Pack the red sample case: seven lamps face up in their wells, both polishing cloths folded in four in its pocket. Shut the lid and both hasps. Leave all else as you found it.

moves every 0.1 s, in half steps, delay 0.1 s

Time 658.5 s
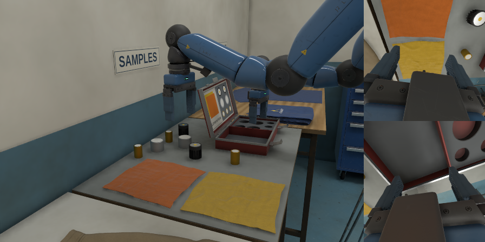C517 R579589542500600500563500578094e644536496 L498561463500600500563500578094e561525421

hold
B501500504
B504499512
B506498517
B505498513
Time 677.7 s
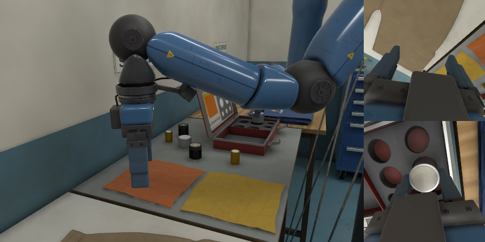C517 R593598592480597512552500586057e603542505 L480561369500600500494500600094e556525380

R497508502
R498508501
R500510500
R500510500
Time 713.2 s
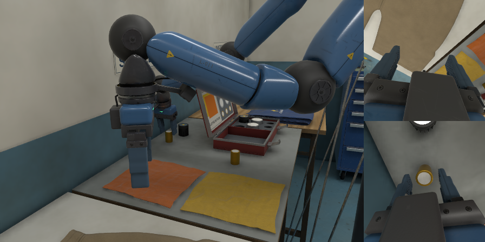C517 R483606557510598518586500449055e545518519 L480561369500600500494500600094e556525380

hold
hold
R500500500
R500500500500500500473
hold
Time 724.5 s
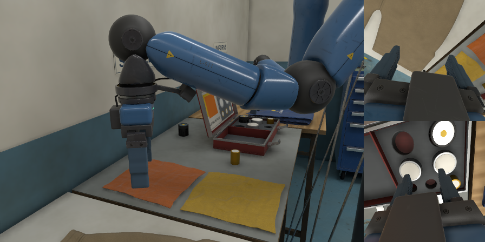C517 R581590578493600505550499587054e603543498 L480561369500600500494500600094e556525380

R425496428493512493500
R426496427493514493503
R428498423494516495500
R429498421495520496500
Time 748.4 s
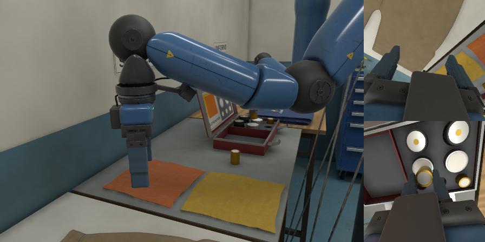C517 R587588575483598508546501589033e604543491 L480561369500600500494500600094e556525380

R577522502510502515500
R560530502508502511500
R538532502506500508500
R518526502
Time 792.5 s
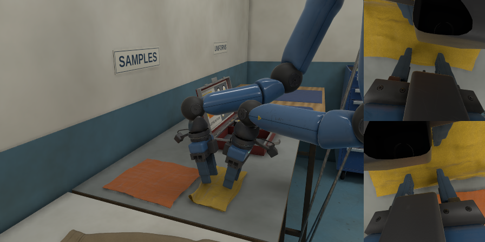C517 R520611456522597490455501410048e583535479 L534611449479597510545500589049e592542377

hold
R502506499 L500506500
R503514498 L498516501
R503514498 L497516502
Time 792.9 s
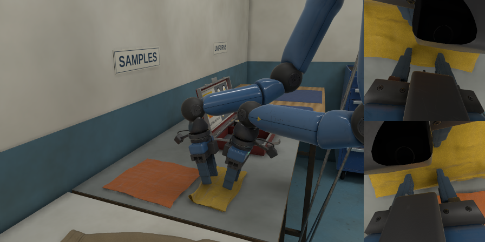C517 R520613456522597490455500411048e583535479 L534613449479597510545500589049e591543378

R503510498 L497510502
R502506499 L498504501
R503506500
R503506500 L502502499
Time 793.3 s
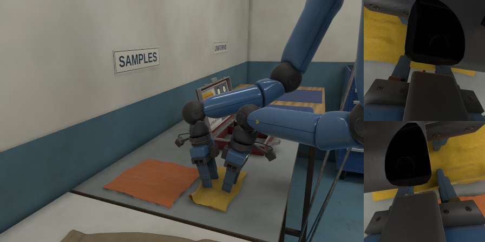C517 R521615455522597489455500411048e583535479 L534614449479597510545500589049e591543378

R503508498 L500502500
R504510499500500500494 L500504500500500500494
L497504500
R503508500 L497506500
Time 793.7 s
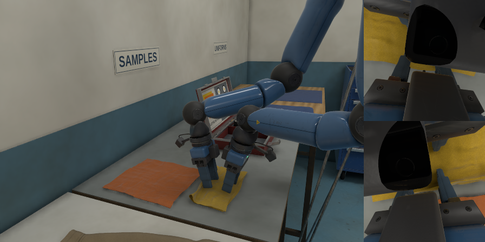C517 R521615455521597489455500411048e583535479 L534615449479597511545500589043e591543379

hold
hold
hold
R503508500499500498495 L500506500500500500494
hold
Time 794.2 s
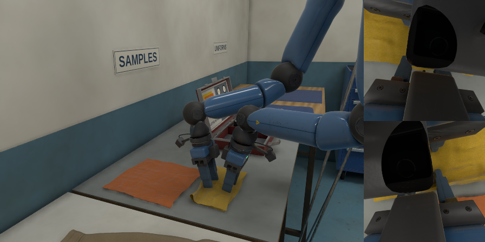C517 R521615455521597489455500411038e583535479 L534615449479597511545500589037e591543379

hold
hold
R503508500500500500494 L499506498500500500495
hold
hold
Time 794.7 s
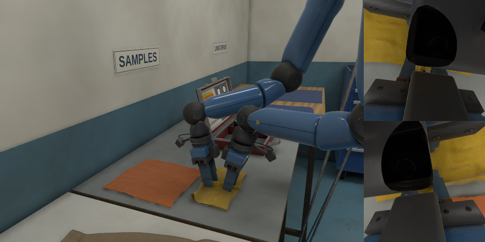C517 R521615455521597489455500411032e583535479 L534615449479597511545500589032e591543378

hold
R503508500500500497494 L499508498500500500494
hold
hold
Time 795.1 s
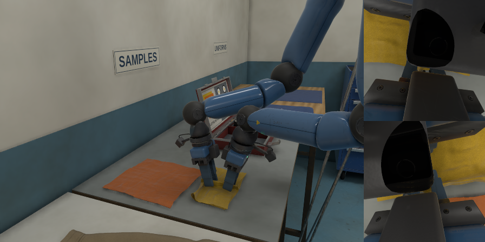C517 R521615455521597490455500411026e583535479 L534615449478597511545500589026e591543378

hold
R503510500500500500494 L499506498499500498494
R503508500
L500508500
hold
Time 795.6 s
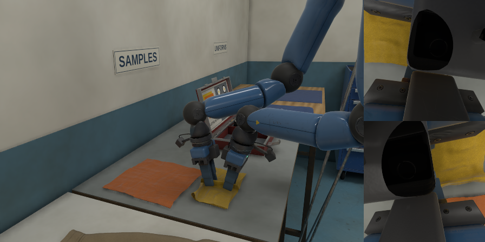C517 R521615455521597490455500411020e583535479 L534615449479597511545500589021e591543379

R504508502499500498495 L499508498498500501495
hold
L500506500500500500500
hold
R503510500500500497494 L499508498500500500494
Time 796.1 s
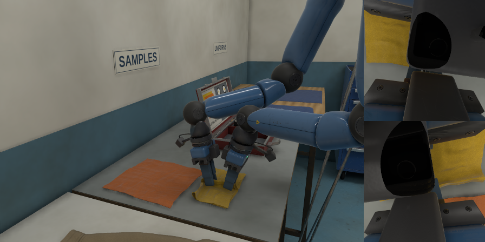C517 R521615455521597489455499411015e583535479 L534615449478597511545500589016e591543379

hold
R503508500
hold
R503508500500500500496 L499508498499500498497
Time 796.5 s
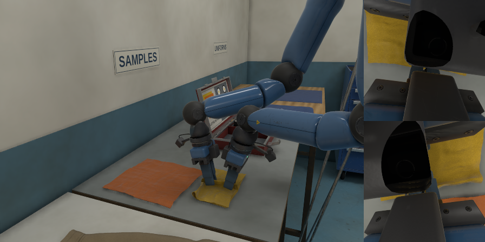C517 R521615455521597489455500411011e583535479 L533615449478597511545500589010e591543379

R503508500500500500504
R504508502500500497505
hold
R503508500499500498490
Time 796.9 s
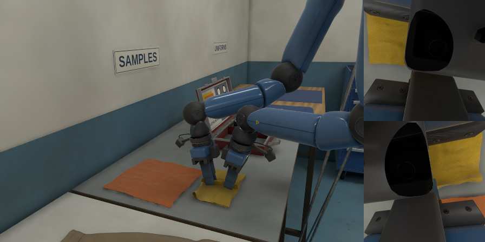C517 R521615455521597489455500411009e583535479 L533615449479597511545500589006e591543379

hold
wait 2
R502510503502500499500
hold
R504508502 L500510500
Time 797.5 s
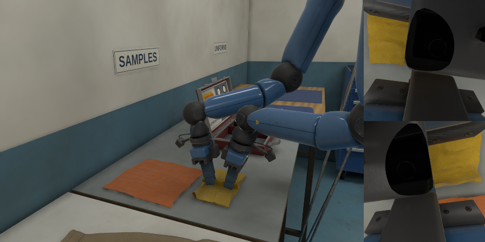C517 R521615455521597489455500410003e583535479 L533615449478597511545500589006e591543379

hold
L500508500500500500500
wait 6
L502506499
hold
L500508500
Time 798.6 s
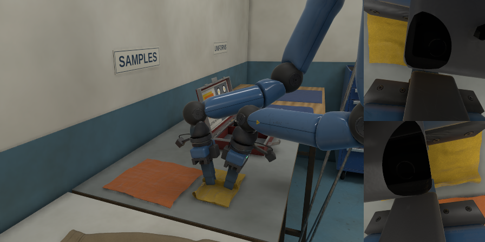C517 R521615455521597489455500410003e583535479 L533615449478597511545500589006e591543379

hold
hold
hold
hold
hold
hold
hold
hold
R502510503
L500506500
R502508503
L500508500
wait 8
L500506500
hold
L500508500
hold
hold
hold
hold
R502510503
hold
R502508503
hold
hold
hold
L500506500
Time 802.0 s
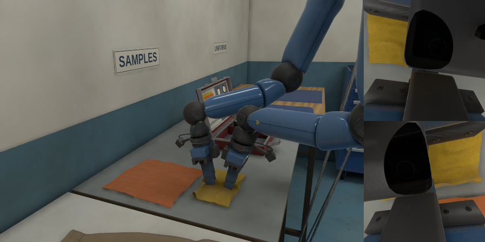C517 R521615455521597489455500410003e583535479 L533615449478597511545500589005e591543379

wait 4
R502500503 L500498500
R502492503 L500490500
R502476503 L501474502
R502460503 L501462502
R502454503499502498500 L502456503
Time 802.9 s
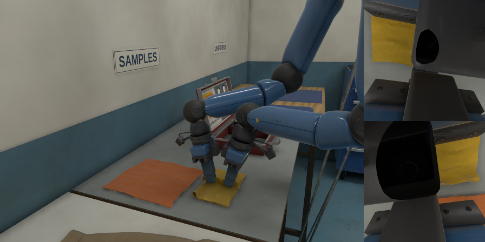C517 R521611456522597489455500411003e585536480 L533611449479597511545500589005e591543378

R503452505 L502454503
R503452508500504500500 L501452504498504501500
R503454510498506501500 L500454507497506500500
R502454513496508501500 L501454509496508501500
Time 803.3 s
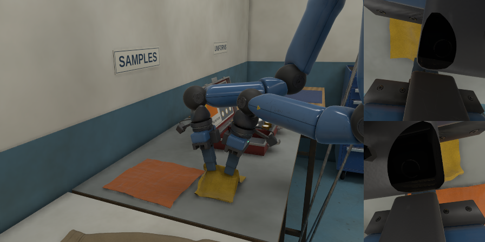C517 R522601457521597488453500412003e588537481 L534600450478597510547501588005e591543378

R503454515494512502500 L503454510495512503500
R504456517495514503500 L502456513495514503500
R507460520495516503500 L500460514495516503500
R509464526495520503500 L503464518493518505500
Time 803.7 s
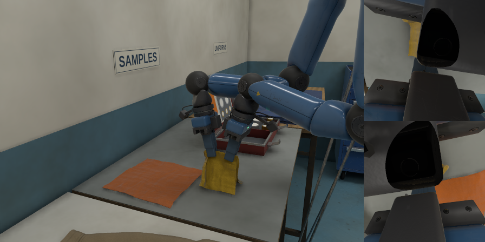C517 R523590460518597483445495416003e592539483 L534590453477597509555505584005e589543380

R510466532493522505500 L503468522493522505500
R513472532493524505500 L503472525493526505500
R513476532493526505500 L506474525493526505500
R512482531495524503500 L505480524493524505500
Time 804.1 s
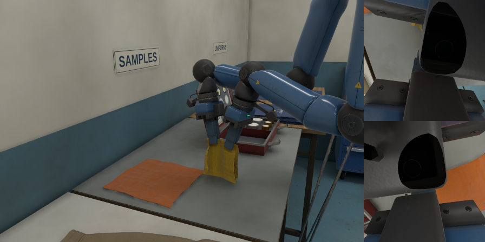C517 R525584467510596476432489428003e599541486 L535583457475596509568511572005e587543384

R511488526495520503500 L502486520495520503500
R507492520497514502500 L502494513497514502500
R504496512498510501500 L501496509500508503500
R501498504 L501498504501504502500
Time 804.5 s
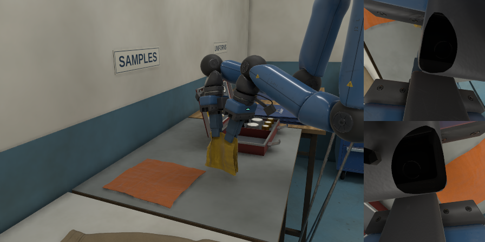C517 R527581473504596472423485438003e603542488 L536581461474596509577515562005e586543386

hold
hold
hold
hold
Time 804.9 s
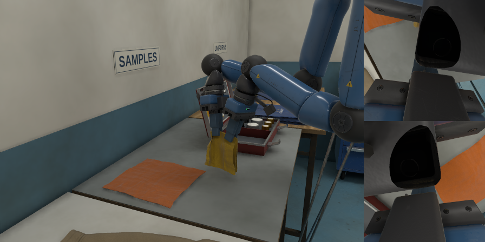C517 R527581473504596471422485439003e603542488 L536581462473596510577515561005e586543386

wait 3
B499499494
B498498479
B497496462
B496494448
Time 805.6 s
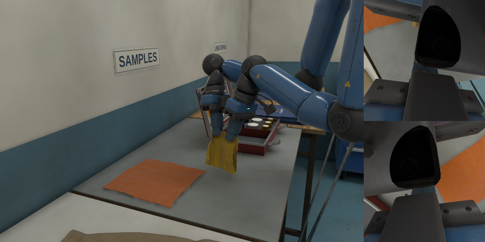C517 R530581477503596472420485442003e608542489 L538581465474596511580515558005e584543389

B494493440
B494493437
R503498500 B494494441
B496495451
